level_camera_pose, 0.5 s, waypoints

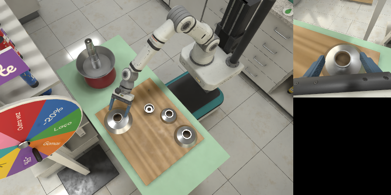R -161 1170 468, -32 67 -67, -90 0 43, 87. Base. Camera 1274, 0 90 43, 100 0 0
R460792367468567433410500543087 B500500500

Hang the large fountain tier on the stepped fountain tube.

R458803363468567433410500543073
